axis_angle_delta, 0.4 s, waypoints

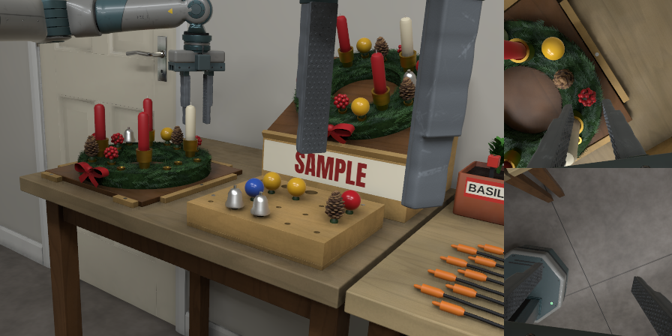R 456 -392 269, 0 0 -100, 0 -100 0, 128. L 611 527 129, 1 0 -100, 99 11 1, 42. Base. Camera 244 -697 358, 38 89 -26, 92 -38 4

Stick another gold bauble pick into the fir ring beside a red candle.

right position: 0.0 -0.1 0.0; rotation: 0.69 -0.71 -0.16 0.1
left position: 0.4 -3.9 9.4; rotation: -0.93 0.35 0.01 0.5; gripper: 4.6
base: 0.0 0.1 0.0
